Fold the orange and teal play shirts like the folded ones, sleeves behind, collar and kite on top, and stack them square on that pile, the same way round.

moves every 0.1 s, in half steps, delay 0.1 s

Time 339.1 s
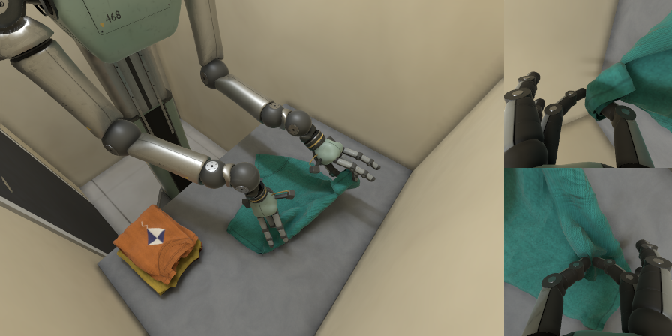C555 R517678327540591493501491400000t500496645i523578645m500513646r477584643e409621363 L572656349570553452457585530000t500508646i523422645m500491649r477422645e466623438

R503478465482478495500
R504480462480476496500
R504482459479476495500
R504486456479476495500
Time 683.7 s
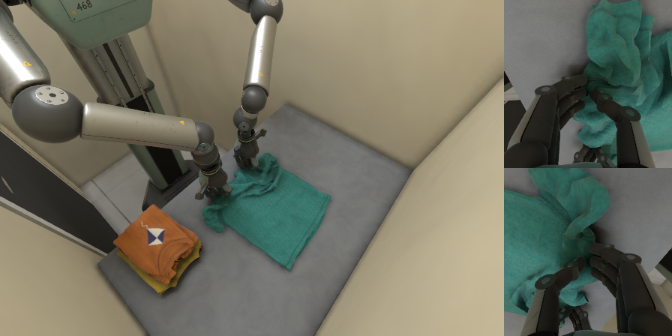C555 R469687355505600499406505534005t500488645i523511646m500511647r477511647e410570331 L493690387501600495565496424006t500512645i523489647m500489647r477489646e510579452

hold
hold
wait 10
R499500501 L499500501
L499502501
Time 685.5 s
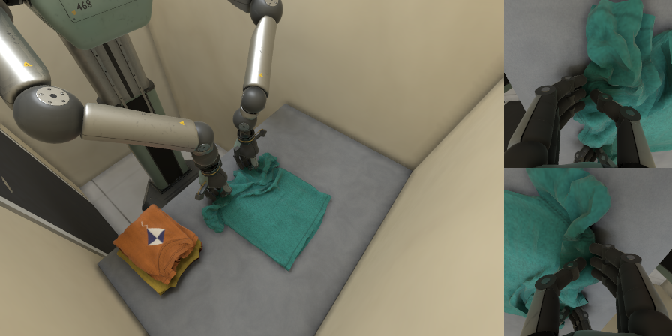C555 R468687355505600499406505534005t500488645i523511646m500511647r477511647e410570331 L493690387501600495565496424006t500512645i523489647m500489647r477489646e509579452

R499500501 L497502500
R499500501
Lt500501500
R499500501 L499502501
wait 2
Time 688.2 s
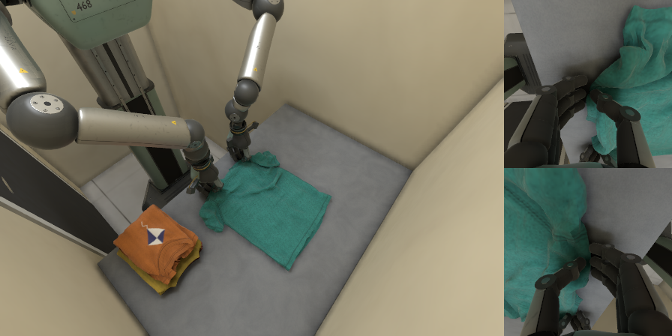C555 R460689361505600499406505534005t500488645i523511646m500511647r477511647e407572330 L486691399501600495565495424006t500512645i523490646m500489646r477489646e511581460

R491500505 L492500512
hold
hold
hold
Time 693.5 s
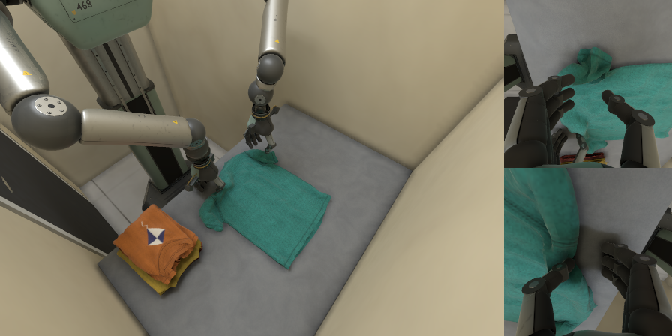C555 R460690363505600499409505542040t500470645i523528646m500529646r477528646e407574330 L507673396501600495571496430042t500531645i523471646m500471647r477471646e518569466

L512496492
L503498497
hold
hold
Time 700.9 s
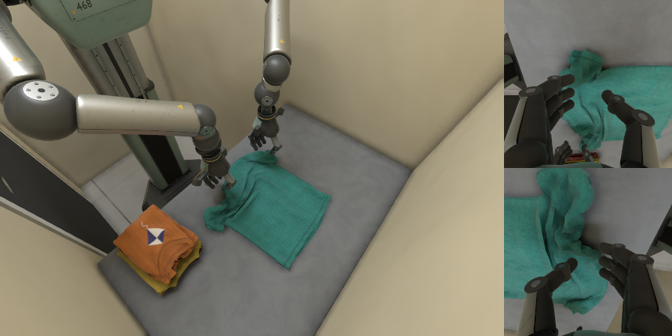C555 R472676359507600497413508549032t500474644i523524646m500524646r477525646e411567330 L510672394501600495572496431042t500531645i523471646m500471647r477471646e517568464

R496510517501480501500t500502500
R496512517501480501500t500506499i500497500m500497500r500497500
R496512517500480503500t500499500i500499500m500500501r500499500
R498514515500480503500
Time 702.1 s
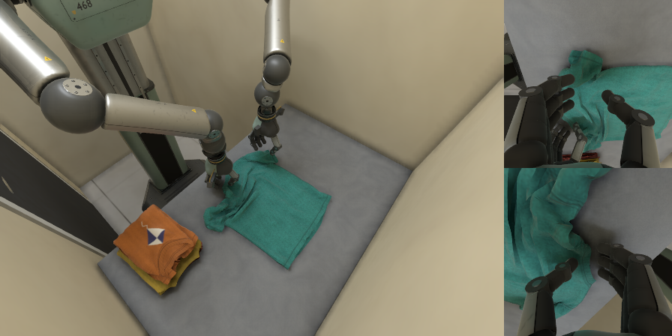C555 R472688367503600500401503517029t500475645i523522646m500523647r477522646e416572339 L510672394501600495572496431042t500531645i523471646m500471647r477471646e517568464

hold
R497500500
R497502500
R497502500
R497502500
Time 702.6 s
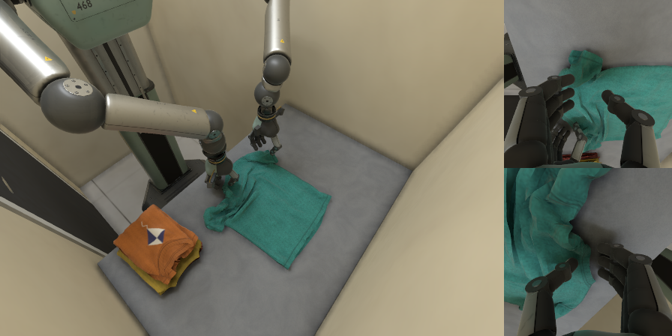C555 R472688367503600500401503517029t500475645i523522646m500523647r477522646e416572339 L510672394501600495572496431042t500531645i523471646m500471647r477471646e517568464

R497502500
R497502500
R497502500
R497502500
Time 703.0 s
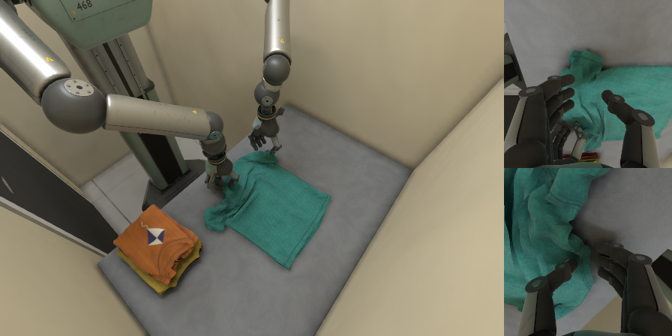C555 R472689367503600500401503517029t500475645i523522646m500523647r477522646e417572339 L510672394501600495572496431042t500531645i523471646m500471647r477471646e517568464

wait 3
Rt500503500i500497500m500497500r500497500
Rt500504500i500496500m500495500r500496500
hold
Rt500504500i500496500m500495500r500496500
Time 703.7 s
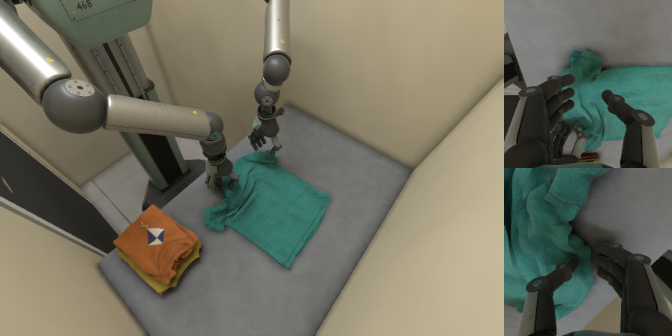C555 R472689367503600500401503517026t500477645i523520646m500521647r477520646e417573339 L510672394501600495572496431042t500531645i523471646m500471647r477471646e517568464

Rt500504500i500496500m500495500r500496500
Rt500504500i500496500m500495500r500496500
Rt500504500i500496500m500495500r500496500
Rt500504500i500496500m500495500r500496500
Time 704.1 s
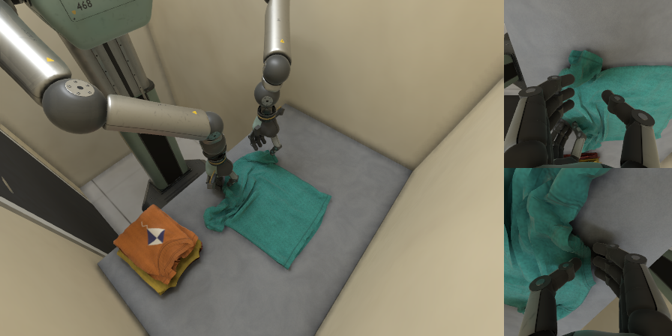C555 R472689367503600500401503517016t500481644i523516646m500515647r477516646e417573339 L510672394501600495572496431042t500531645i523471646m500471647r477471646e517568464

Rt500504500i500496500m500495500r500496500
Rt500504500i500496500m500495500r500496500
Rt500504500i500496500m500495500r500496500
Rt500504500i500496500m500495500r500496500
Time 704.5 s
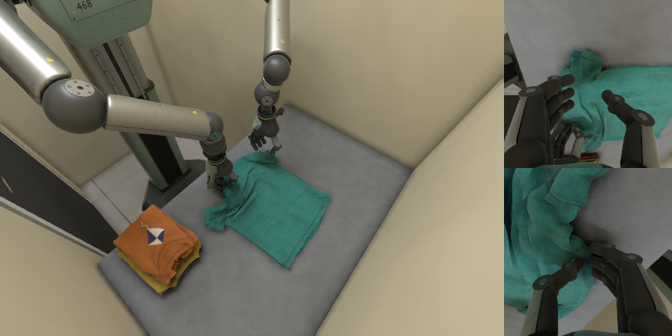C555 R472689367503600500401503517006t500485644i523512646m500509647r477512646e417573339 L510672394501600495572496431042t500531645i523471646m500471647r477471646e517568464

Rt500504500i500496500m500495500r500496500
R497500500t500504500i500496500m500494499r500496500
R497502500t500504500i500496500m500494499r500496500
R499504501t500504500i500495500r500496500
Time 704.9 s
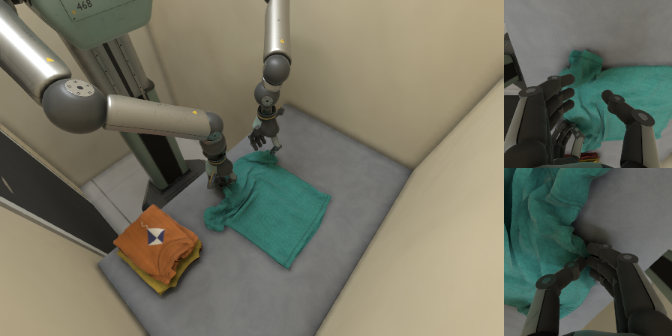C555 R472690367503600500401503517000t500489645i523507646m500505647r477507646e417573339 L510672394501600495572496431042t500531645i523471646m500471647r477471646e517568464

Rt500505500i500495500r500495500
R497502500t500505500i500495500r500495500
Rt500506499
Rt500507499m500496499
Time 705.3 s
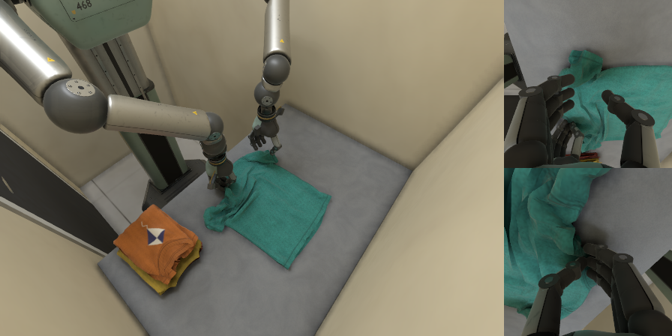C555 R472690367503600500401503517000t500491646i523502647m500504647r477502647e417573340 L510672394501600495572496431042t500531645i523471646m500471647r477471646e517568464

R497502500t500505498m500497499
R496502501t500510495i500496498m500493497r500497498
Rt500514493i500494497m500490496r500494497
Rt500516492i500494497r500494497
Rt500515493m500489496
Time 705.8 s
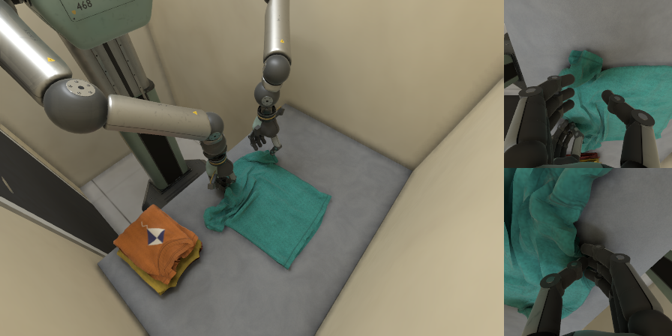C555 R472690367503600500401503517000t500493646i523498645m500505648r477498645e417573340 L510672394501600495572496431042t500531645i523471646m500471647r477471646e517568464

R496502501
hold
R496502501
hold
hold
R496502501
hold
R497502500m500488495
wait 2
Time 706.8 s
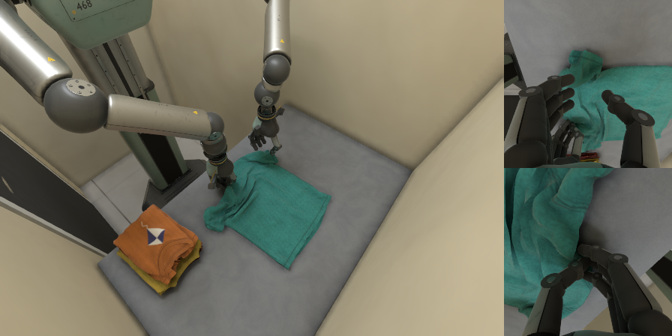C555 R472690367503600500401503517000t500494645i523495644m500506648r477494643e417573340 L510672394501600495572496431042t500531645i523471646m500471647r477471646e517568464

hold
R496492501500502500500
R493480501
R491474502500504500500
R490472504500506500500
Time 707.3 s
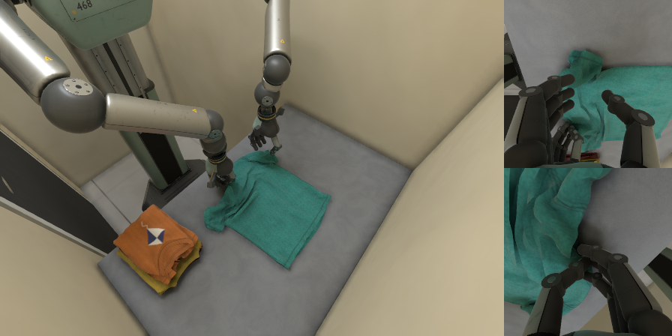C555 R472687367503600500402503518000t500495645i523494644m500507649r477494643e417572339 L510672394501600495572496431042t500531645i523471646m500471647r477471646e517568464

R490472504500506500500
R490474504500508500500
R487478506500512500500
R485480508500514500500
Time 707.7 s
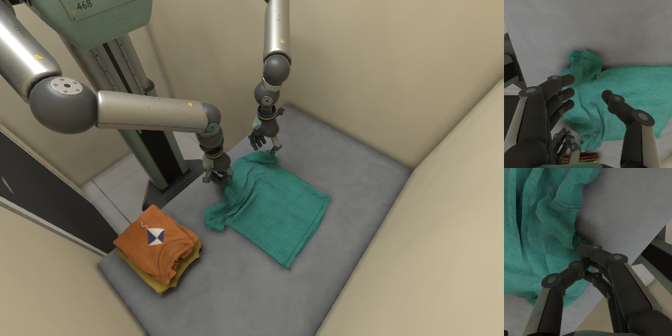C555 R470682368503600500403503524000t500495645i523494644m500507649r477494643e415569336 L510672394501600495572496431042t500531645i523471646m500471647r477471646e517568464

R487482509500514500500t500499500i500510503m500497498r500510503
R484484509500512500500
R484486509500512500500
R485490511501512499500t500504499i500502501m500495498r500502501
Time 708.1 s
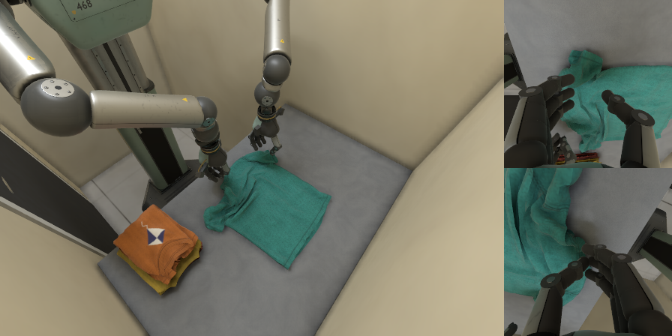C555 R467678370503600499406503533000t500493645i523502646m500507648r477502646e414569334 L510672394501600495572496431042t500531645i523471646m500471647r477471646e517568464

R485494511501510499500t500504499
R484496509500508500500t500503499i500500499m500496498
Rt500502499i500501500r500501500
R496498504500502500500i500501500r500501500
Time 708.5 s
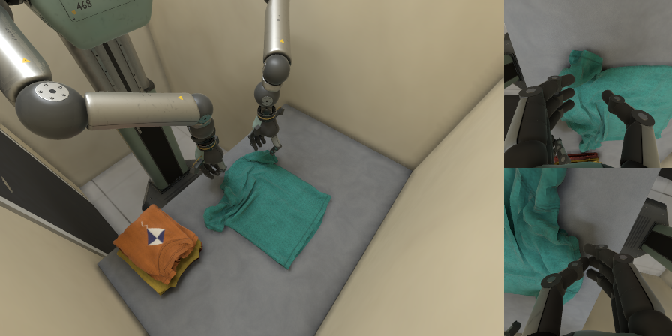C555 R465677372503600500408503540000t500493646i523503646m500507648r477503646e412569332 L510672394501600495572496431042t500531645i523471646m500471647r477471646e517568464

hold
Rt500503499
hold
Rr500499500
Rt500502499
hold
Rm500496499
R501498499501502499500t500500499i500501500m500498499r500502500
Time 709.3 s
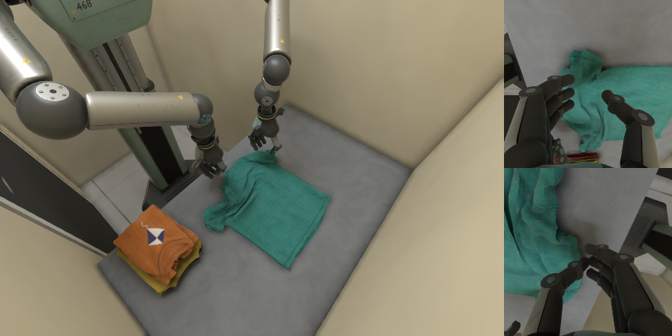C555 R465677372503600500408503540000t500493646i523503646m500508648r477503646e412569332 L510672394501600495572496431042t500531645i523471646m500471647r477471646e517568464

R510498493502504496500t500493500i500508501m500505499r500509501
R516500491500506494500t500485500i500516501m500512499r500517501
R519500491502506493500t500483499i500518500m500515499r500518500
R522500491502508490500t500487500
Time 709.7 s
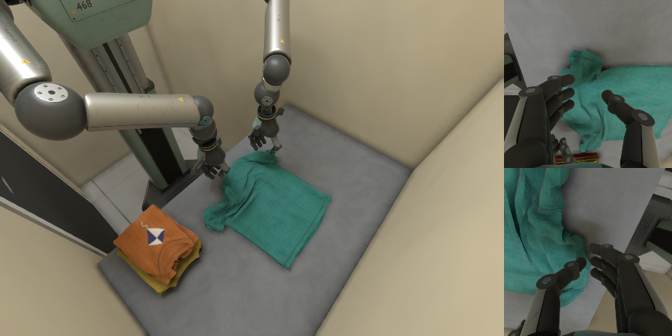C555 R468677371506600500410506543010t500485645i523513647m500514647r477513647e411569332 L510672394501600495572496431042t500531645i523471646m500471647r477471646e517568464

R522500488502508490500
R520502490502508490500
R520502490503510489500
R516502488503510489500
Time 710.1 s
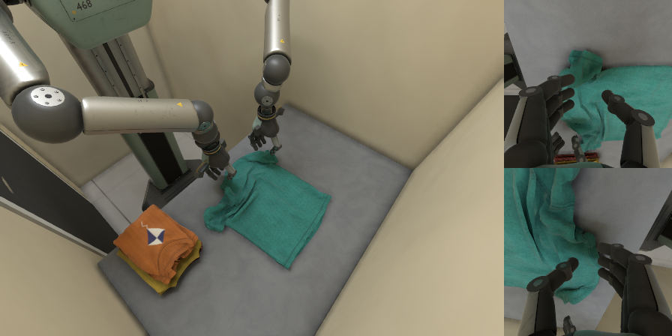C555 R473678369513599501413511549029t500476645i523523646m500523647r477523647e410570331 L510672394501600495572496431042t500531645i523471646m500471647r477471646e517568464

R513502488502510487500
R513506491501508489500
R509510492502506493500
R506514492
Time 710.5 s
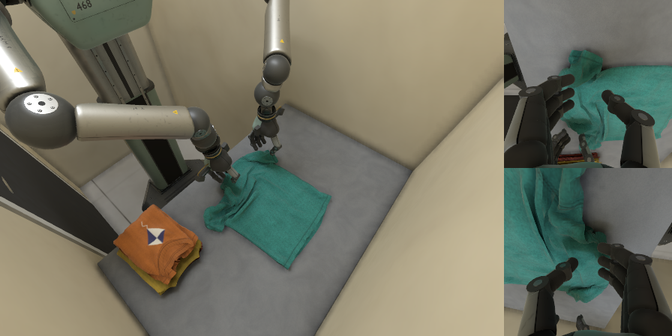C555 R477679366521598502418517555030t500476645i523523646m500523647r477523647e407572329 L510672394501600495572496431042t500531645i523471646m500471647r477471646e517568464

R506520492
R506526495
R502528496
R499522499
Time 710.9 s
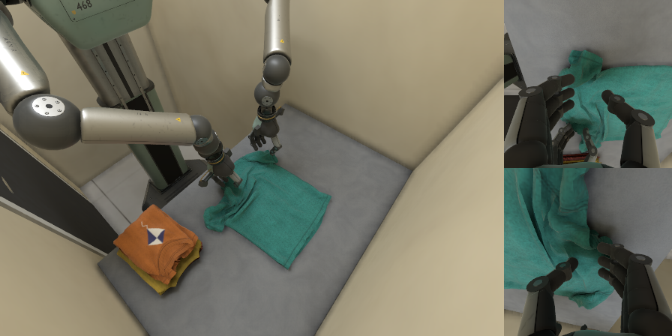C555 R479684365522598502418517555030t500475645i523523646m500523647r477523647e407574331 L510672394501600495572496431042t500531645i523471646m500471647r477471646e517568464

hold
R497500500
hold
hold
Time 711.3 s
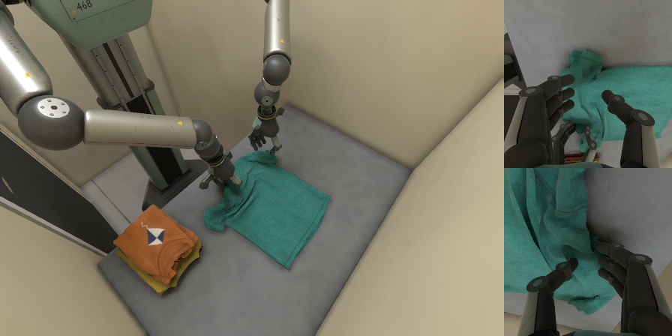C555 R479686364522598502418517555030t500475645i523523646m500523647r477523647e407576332 L510672394501600495572496431042t500531645i523471646m500471647r477471646e517568464

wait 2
R499500501
R499502501
hold
R497500500
R497500500
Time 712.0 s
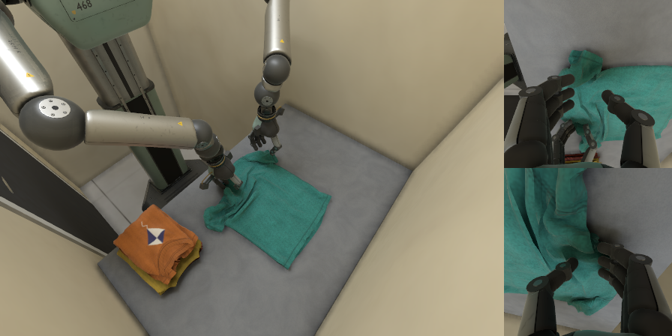C555 R479687364522598502418517555030t500475645i523523646m500523647r477523647e407576332 L510672394501600495572496431042t500531645i523471646m500471647r477471646e517568464

R497502500
hold
R497502500
hold
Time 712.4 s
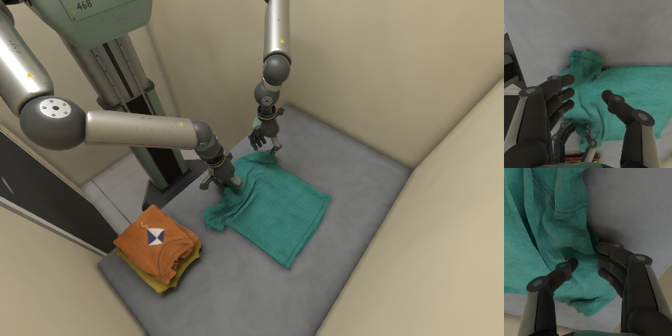C555 R479688364522598502418517555030t500475645i523523646m500523647r477523647e407577332 L510672394501600495572496431042t500531645i523471646m500471647r477471646e517568464

hold
R499498501
hold
Ri500501501
R497498500
hold
R497500500
R497502500
R497504500
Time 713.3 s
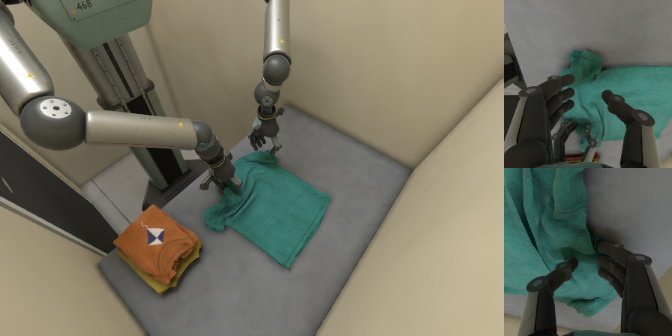C555 R479688364522598502418517555030t500475645i523524647m500523647r477523647e407577333 L510672394501600495572496431042t500531645i523471646m500471647r477471646e517568464

hold
hold
Ri500500499
hold
R497502500
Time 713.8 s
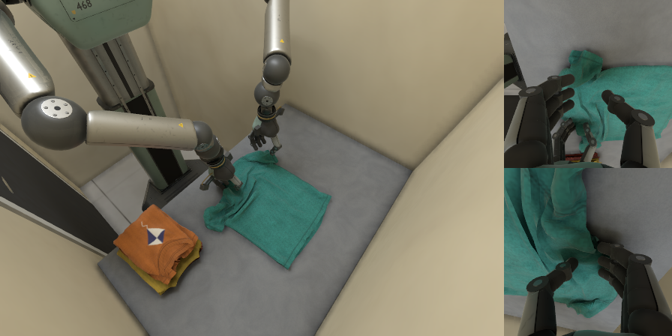C555 R479688364522598502418517555030t500475645i523523646m500523647r477523647e407577333 L510672394501600495572496431042t500531645i523471646m500471647r477471646e517568464

hold
Ri500500501
hold
Ri500501501
Ri500501501
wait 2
R497502500
R493502504i500502501
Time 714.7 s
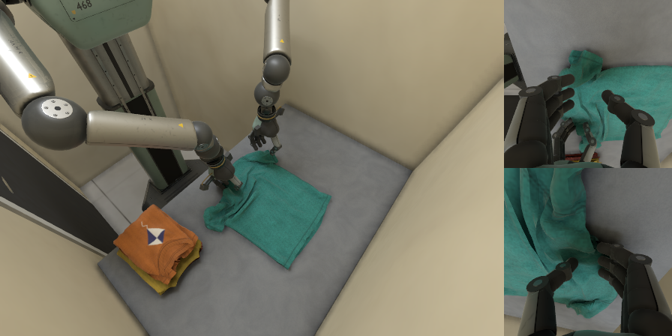C555 R479689364521598502418517555030t500475645i523522646m500523647r477523647e407577333 L510672394501600495572496431042t500531645i523471646m500471647r477471646e517568464

R487500506
R484500509
R482502510
R484502509i500504502
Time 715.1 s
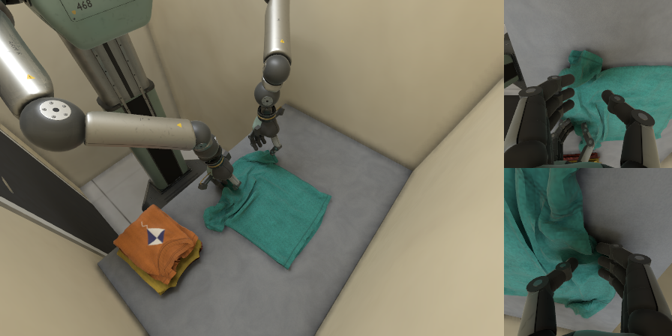C555 R477689365522598502418517555030t500475645i523521646m500523647r477523647e406577332 L510672394501600495572496431042t500531645i523471646m500471647r477471646e517568464

R484500509i500505502
R484500509i500507502
R484502509
R484502509i500508502
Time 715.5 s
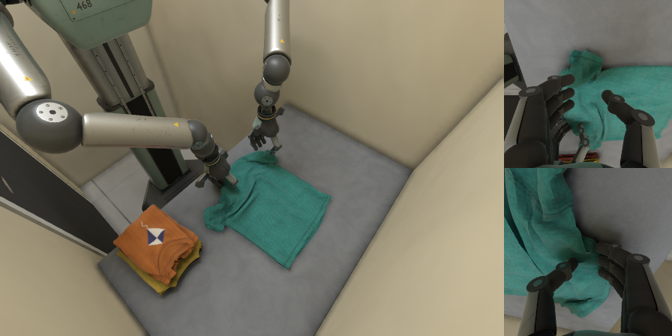C555 R474689367522598502418517555030t500475645i523520646m500523647r477523647e405578331 L510672394501600495572496431042t500531645i523471646m500471647r477471646e517568464

R482502510
R482502510i500509502
R482502510
R484502509i500510502
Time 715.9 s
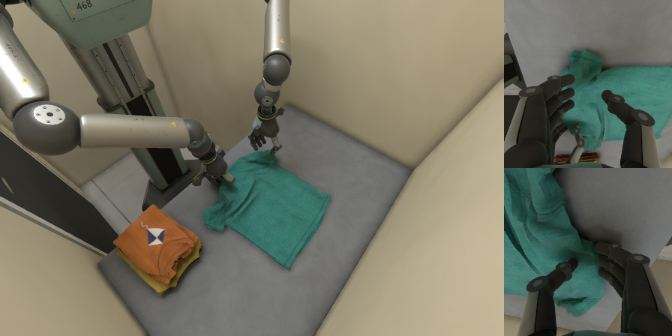C555 R472689369522598502418517555030t500475645i523520646m500523647r477523647e404578331 L510672394501600495572496431042t500531645i523471646m500471647r477471646e517568464

R481502509i500510502
R481502509i500510502
R481502509
R482504510i500509502
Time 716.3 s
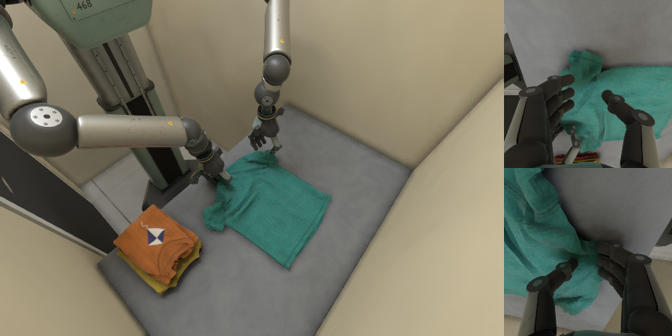C555 R469689371522598502418517555030t500475645i523522646m500523647r477523647e403578330 L510672394501600495572496431042t500531645i523471646m500471647r477471646e517568464

R482502510i500509502
R482502510
R482502510
R482504510
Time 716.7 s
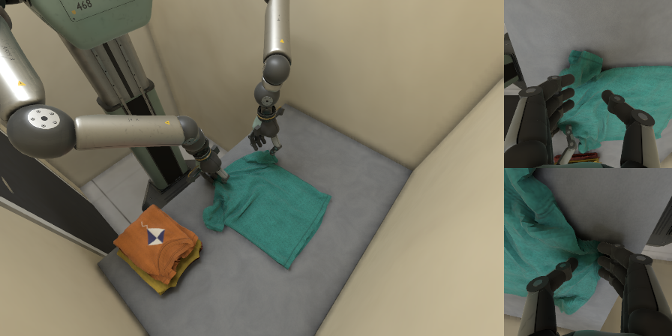C555 R467689372522598502418517555030t500475645i523523647m500523647r477523647e401579329 L510672394501600495572496431042t500531645i523471646m500471647r477471646e517568464

R483504508
hold
hold
R494502503
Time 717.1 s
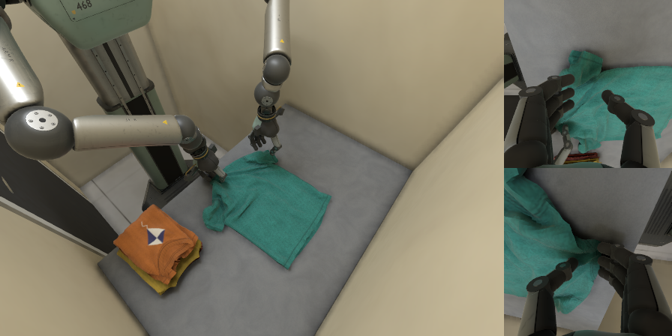C555 R465689374522598502418517555030t500475645i523523646m500523647r477523647e401579329 L510672394501600495572496431042t500531645i523471646m500471647r477471646e517568464

hold
R496498501i500508502 L494498500
R494488500 L487500501
R494478500499500501500 L480502502
R497472497500500503500i500501500 L476502500
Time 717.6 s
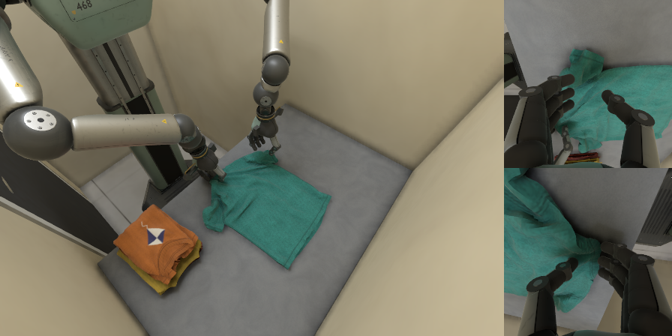C555 R464687373521598502418517555030t500475645i523529648m500523647r477523647e400579328 L509672394501600495572496431042t500531645i523471646m500471647r477471646e517568464

R499472499500500503500i500494499 L475502499500502500500
R499476493498500504500i500493498 L473504500
R498480491498498504500 L472504501500502497500
R495484488498496504500 L469506501
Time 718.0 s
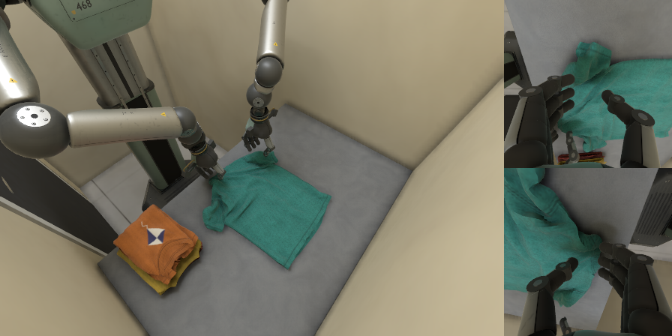C555 R464682372519598501418515555030t500475645i523525647m500523647r477523647e401576327 L503673394501600495571496430042t500531645i523471646m500471647r477471646e517570463

R492486483497496506500 L469506501500502500500
R491486476497496506500i500499500 L469506501500504500500
R490486471498496507500 L472506501499506499500
R489490467498494507500 L472508501
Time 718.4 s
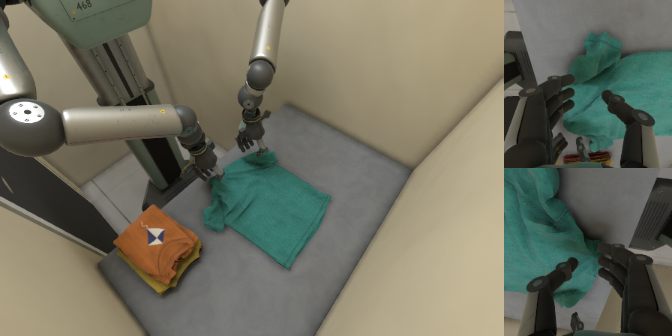C555 R463679368515599500416513552030t500475645i523523646m500523647r477523647e402573326 L497675394502600495570495428042t500531645i523471646m500471647r477471646e516572462

R489492464497496506500 L472508501499504501500e498502491
R488494465498496504500 L474508502499504501500
R486494464498496504500 L479506503499504499500
R489496467498496504500 L479506503
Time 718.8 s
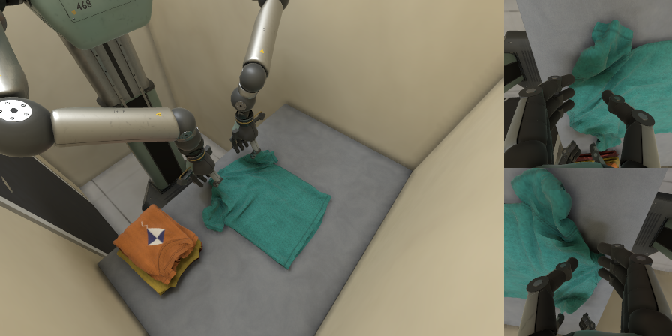C555 R460678360511599499413510549030t500475645i523523646m500523647r477523647e400570324 L492677394502600494567494426042t500531645i523471646m500471647r477471646e515572461

R491498473497498503500 L483506502
hold
hold
L499498501
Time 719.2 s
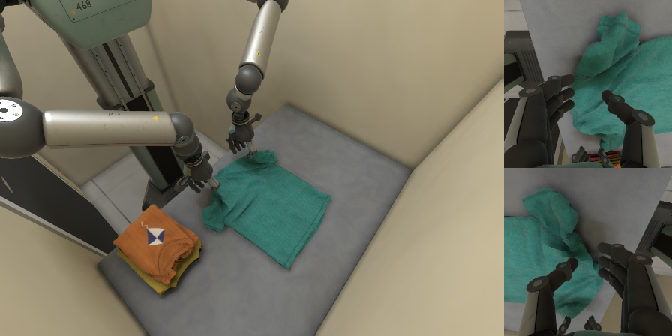C555 R459677356509600498413509548030t500475645i523523646m500523647r477523647e399568322 L489678394502600493567494426042t500531645i523471646m500471647r477471646e515574460

hold
hold
hold
B503500500
B511500501
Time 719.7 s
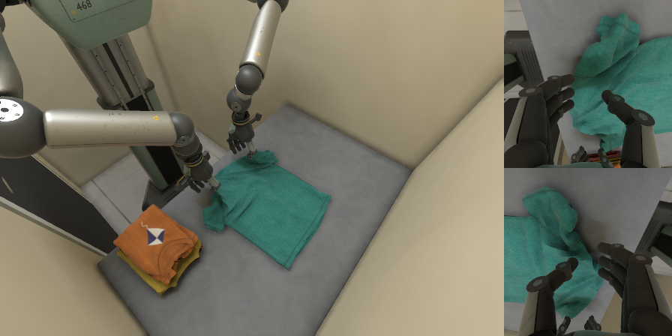C555 R459677356509600498413509548030t500475645i523523646m500523647r477523647e399568322 L489678395502600493567494426042t500531645i523471646m500471647r477471646e515574461

B521501502
B530502503
R504502496501500501500 B538502503
B543502504
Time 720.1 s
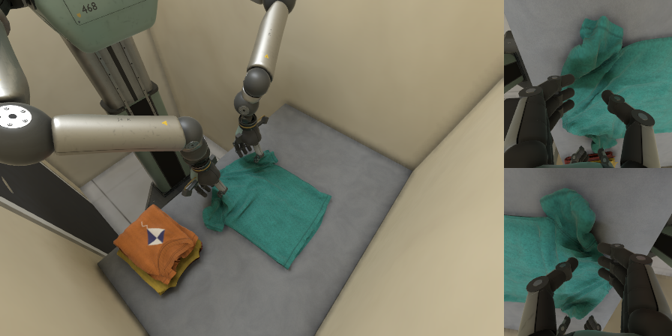C555 R467677350509600498412509547030t500475645i523523646m500523647r477523647e406569317 L497678389502600493567493426042t500531645i523471646m500471647r477471646e521574456

R497498500 B547502504
B550502504
B550502504
B548502504
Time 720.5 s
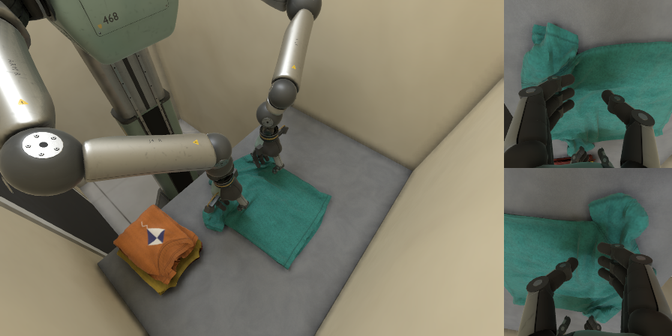C555 R484677337509600498412509546030t500475645i523523646m500523647r477523647e422568304 L514678377502600493568494427042t500531645i523471646m500471647r477471646e536574445

B544502504
B538502504
B531502503
B523501502
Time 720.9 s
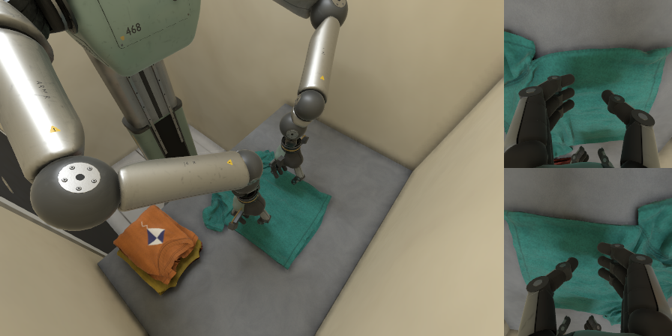C555 R500678326509600499411508545030t500475645i523523646m500523647r477523647e439568292 L529678366502600494569494428042t500531645i523471646m500471647r477471646e551574434

B514500501
B506500501
hold
hold
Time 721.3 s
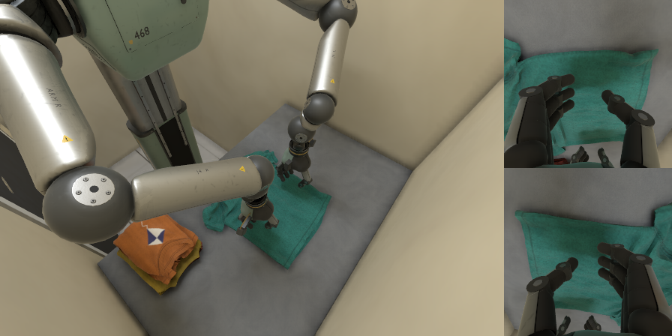C555 R504677323509600499411508545030t500475645i523523646m500523647r477523647e445568288 L533678363502600494569494428042t500531645i523471646m500471647r477471646e556574430

hold
hold
R500500497500502500500 L502500499500498500500i500499500m500499500
R500498494500508500500t500497499i500503500m500503500r500503500 L505496496500492500500t500501500i500498500m500498500r500498500
